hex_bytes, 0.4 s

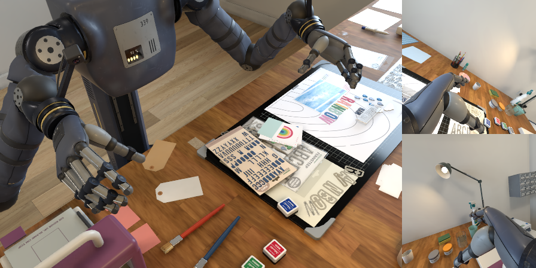R -123 393 341, 82 52 -23, 0 -41 -91, 96, tips 15 -12 123, 21 106 124, 4 106 125, -13 107 122, -28 104 102. L 273 467 689, -34 32 -88, -93 -1 36, 96, tips 15 12 123, 21 -106 124, 4 -106 125, -13 -107 122, -28 -104 102. Camera 676, -3 68 73, 100 5 0

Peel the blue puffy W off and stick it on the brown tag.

82E8197E38008008000008008008008008008008008008008008008008008008007F97FE802800800800000800800800800800800800800800800800800800800800
